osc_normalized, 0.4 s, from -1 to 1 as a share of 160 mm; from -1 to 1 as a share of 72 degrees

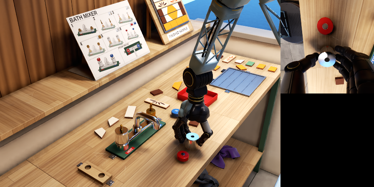R 538 -139 44, 0 0 -100, 100 -2 0, 47, tips 0 -37 176, 30 32 178, 0 34 179, -30 31 178. Camera 111 793 820, 52 -70 -49, -81 -59 -2

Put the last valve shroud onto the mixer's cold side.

[-0.001, 0.001, 0.034, 0.000, 0.000, 0.000, 0.60, 0.000, 0.102, -0.036, 0.000, -0.048, -0.014, 0.000, -0.055, -0.018, 0.000, -0.042, -0.014]
